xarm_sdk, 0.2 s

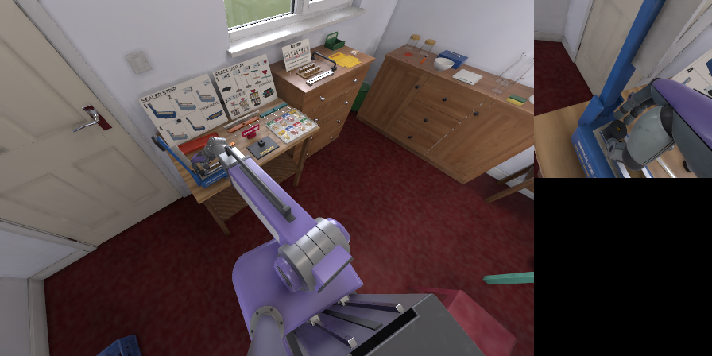R 636 217 90, -5 12 -99, 70 71 5, 29, tips 16 24 121, 24 68 122, 6 69 122, -8 29 72, -16 31 61. Base. Camera 20 141 831, 49 -23 -84, -43 -90 0
arm.set_servo_cartesian([636.1, 217.3, 90.2, 177.2, -6.8, 136.0])
arm.set_gripper_position(268)
arm.move_thumb(16.0, 24.1, 121.3)
arm.move_index(24.2, 67.5, 122.3)
arm.move_middle(5.7, 69.4, 122.1)
arm.move_ring(-8.1, 29.4, 71.7)
arm.move_little(-16.2, 30.6, 61.3)
base.move(0.0, 0.0, 0.0)

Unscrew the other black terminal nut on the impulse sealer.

arm.set_servo_cartesian([634.7, 217.1, 90.3, 177.7, -6.5, 114.4])
arm.set_gripper_position(299)
arm.move_thumb(15.0, 23.1, 122.3)
arm.move_index(24.2, 70.5, 122.3)
arm.move_middle(5.7, 71.4, 123.1)
arm.move_ring(-8.1, 30.4, 74.3)
arm.move_little(-17.2, 31.6, 68.3)
base.move(-0.1, -0.1, 0.0)
